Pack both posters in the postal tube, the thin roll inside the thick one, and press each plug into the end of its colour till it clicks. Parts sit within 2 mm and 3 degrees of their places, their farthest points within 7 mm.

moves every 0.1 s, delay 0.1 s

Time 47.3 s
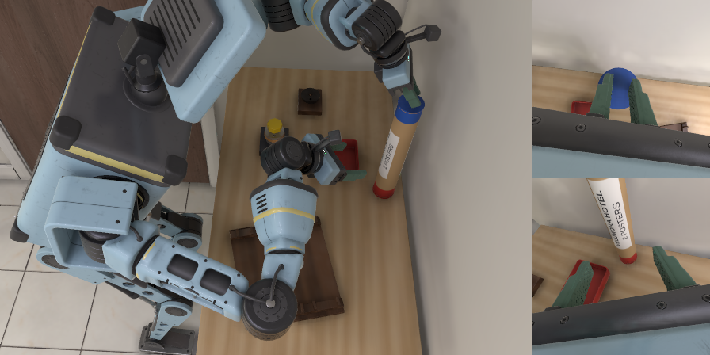C555 R552747438576554537544500410079e503731342 L582711452553585494488500401022e512697511

L500501500
L500506500
L501512500
L502516501
L502522501
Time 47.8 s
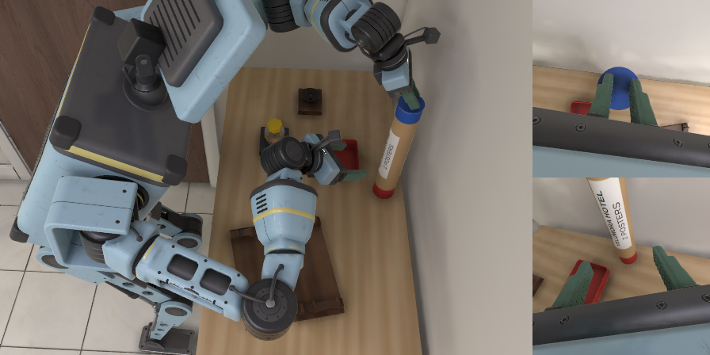C555 R552747438576554537544500410079e503731342 L582712452553584493488500401022e512699512

L504528501
L505532501
L505533501
hold
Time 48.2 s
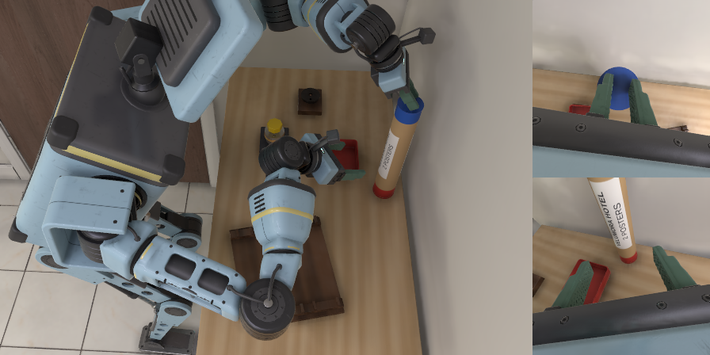C555 R551747438576553537544500410079e503731342 L581713452556582492488499401022e512700514

L506534501
hold
L505532501
L505523501
L504512501
